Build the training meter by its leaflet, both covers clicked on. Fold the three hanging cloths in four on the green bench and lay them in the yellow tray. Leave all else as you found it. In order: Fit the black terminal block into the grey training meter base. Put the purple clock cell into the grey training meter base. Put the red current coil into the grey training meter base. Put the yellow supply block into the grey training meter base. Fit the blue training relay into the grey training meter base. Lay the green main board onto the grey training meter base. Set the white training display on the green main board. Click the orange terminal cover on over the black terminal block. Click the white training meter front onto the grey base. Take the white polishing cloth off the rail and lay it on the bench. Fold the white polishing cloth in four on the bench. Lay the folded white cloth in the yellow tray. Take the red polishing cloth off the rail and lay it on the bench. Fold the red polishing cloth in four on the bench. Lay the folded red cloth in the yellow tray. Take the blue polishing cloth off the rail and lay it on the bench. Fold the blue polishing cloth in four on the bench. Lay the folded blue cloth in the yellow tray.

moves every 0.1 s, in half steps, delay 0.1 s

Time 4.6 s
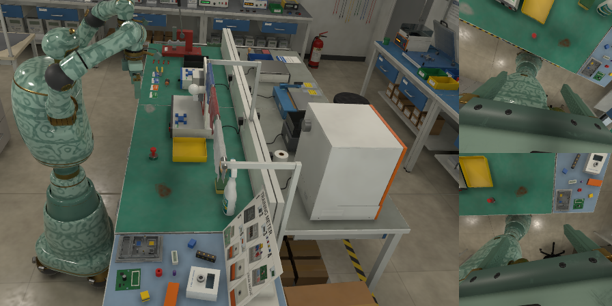C536 R429676581500600500531500405110e370653552 L403675662500600500530500405110e356651710

hold
B499497497
B498490488
B496480477
B494472468
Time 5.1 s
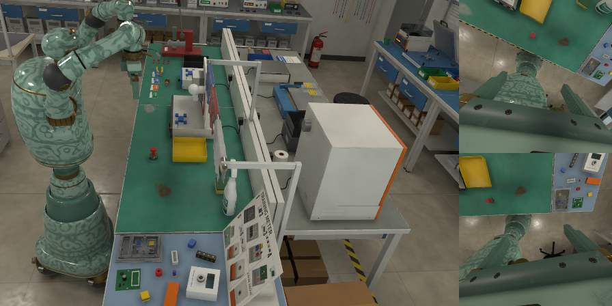C536 R427675575500600499528499404110e368653546 L403675657500600499527499404110e359651704

R499502488 L499500488 B493466462
B492464459
B492465460
B494470466
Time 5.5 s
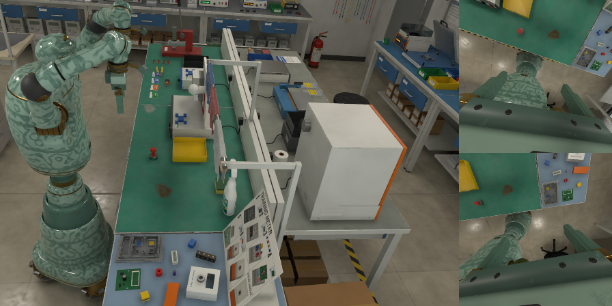C536 R419676546500600500517500401110e357653526 L405675630500600500516500401110e366651684

B496478475
B497488485
B499495495
B500495500
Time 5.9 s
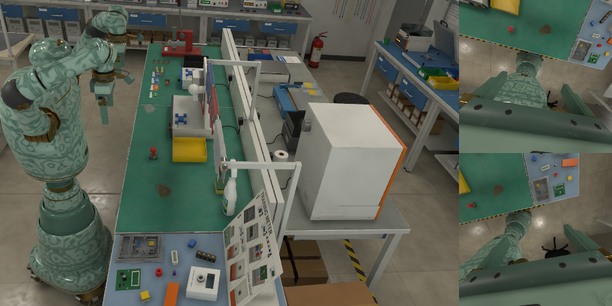C536 R414676534500600500512500401110e351653518 L405675619500600500511500401110e368651676

B500490501
B500483500
B500477500
B500472500
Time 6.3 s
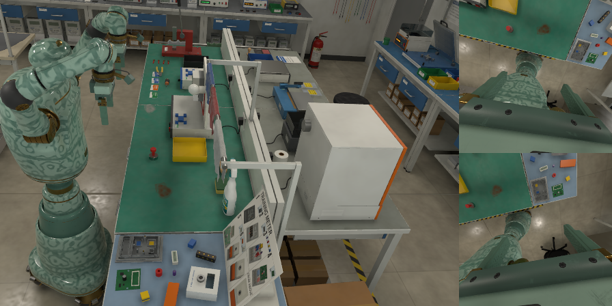C536 R415676531500600500512500401110e352653514 L405675615500600499511499401110e369651672

B500467501
B500463501
B500459500
B500456500
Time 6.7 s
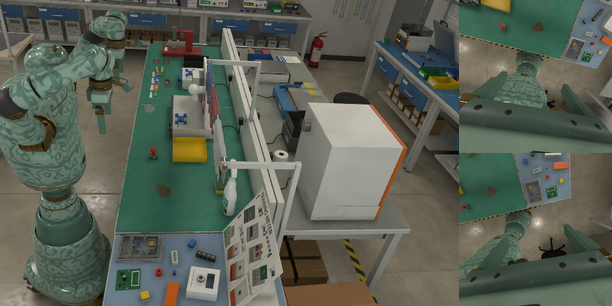C536 R417676517500600500512500401110e353653501 L407675601500600499511499401110e370651659

B500453500
B500452500
B500451500
B500450501
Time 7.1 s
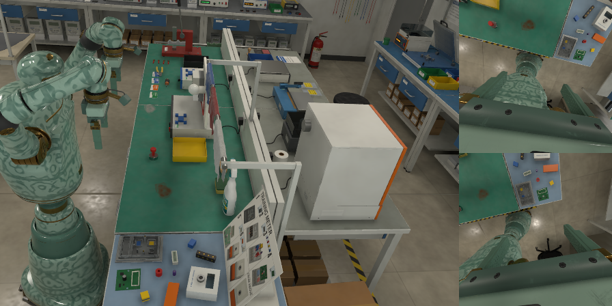C536 R419676497500600500512500401110e356653482 L409675581500600500511500401110e373651640

B500450501
B500451500
B500454500
B500456500
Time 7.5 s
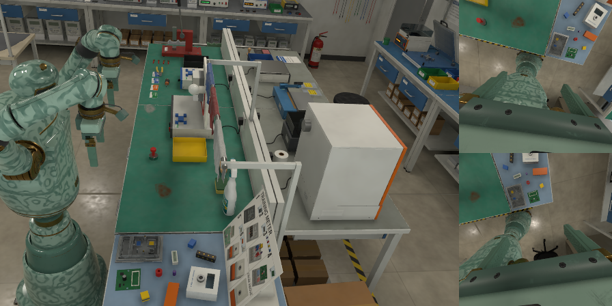C536 R421676476500600500512500401110e358653461 L411675560500600500511500401110e375651619

B500459500
B500463500
B500467501
B500472501
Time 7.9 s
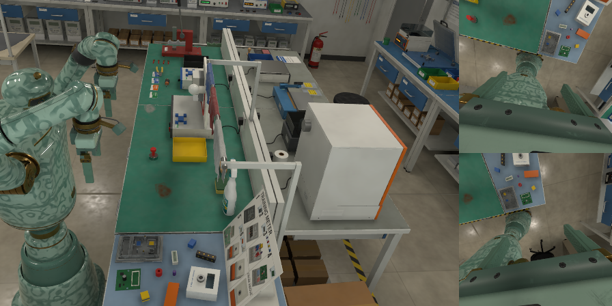C536 R423676459500600500512500401110e360653444 L413675544500600500511500401110e377651602

B500477500
B500482500
B500488500
B500494500
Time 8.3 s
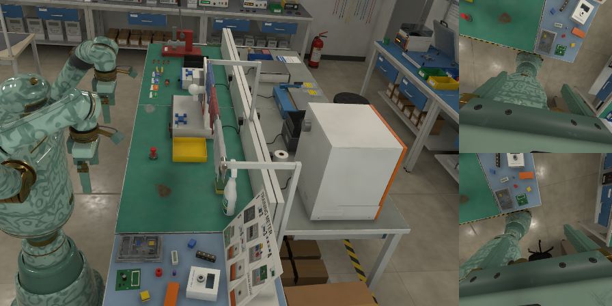C536 R425676451500600500512500401110e362653434 L414675535500600500511500401110e378651592

hold
hold
hold
hold
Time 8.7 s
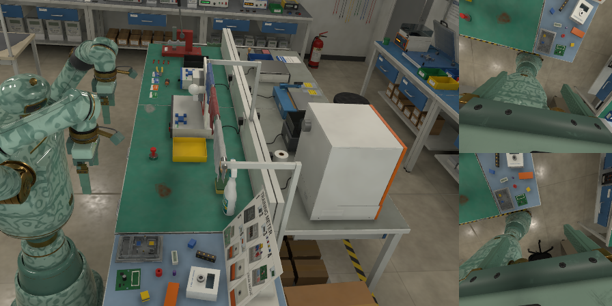C536 R425676450500600500512500401110e362653432 L414675535500600500511499401110e378651590

hold
hold
hold
R498500501 L498500501
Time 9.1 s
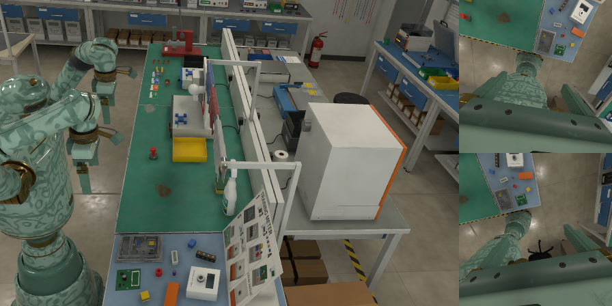C536 R425676450500600500512500401110e362653432 L415675534500600500511500401110e378651590

R500506500e498502504 L500506500e501506502
R500516500e495506511 L500516500e503514500
R501526502e495516513 L501526502e504526502
R501534502e495524513 L501534502e507534503
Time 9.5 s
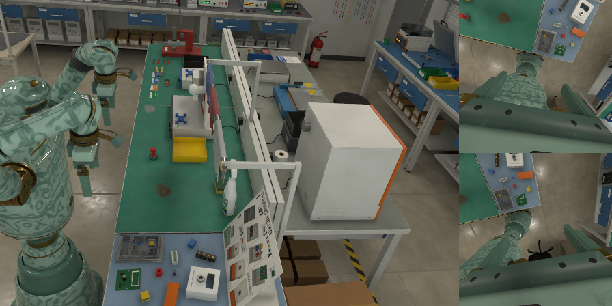C536 R425679450500600500512500401110e361655434 L415679534500600500511500401110e379654591

R503542500e495532511 L501542502e509540506
R500550500e496538505 L500550500e513544511
R500556500e497542502 L500556500e516546513
R500552500e498542504 L500554500e515546511
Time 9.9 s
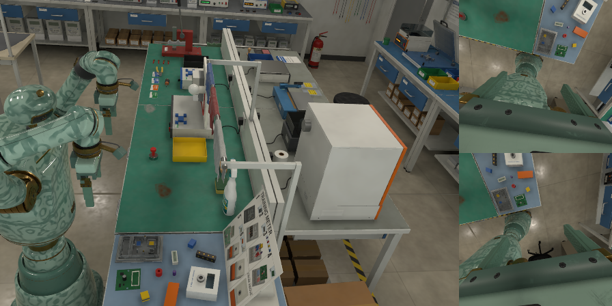C536 R425688450500600500512500401110e360660435 L415687535500600500511500401110e381660592

R501546502500500503500e500540507 L500546500e512544506
R500542503e501538509 L501542502500500503500e511542505
R500542500e499538506 L501542502e512542506
R500540500e496538505 L500540500e512540506
